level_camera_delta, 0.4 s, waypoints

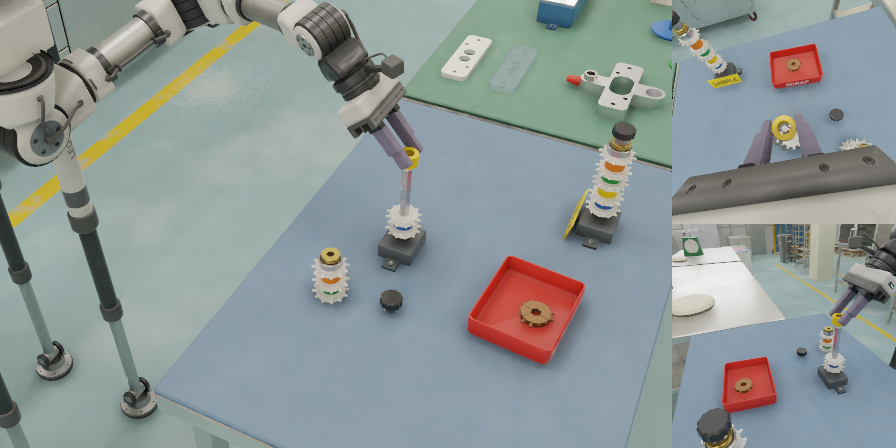R 107 737 996, 58 76 -31, -46 -1 -89, 31. Camera 936, 0 66 75, 100 0 0

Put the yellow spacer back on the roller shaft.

R500548500500500500469
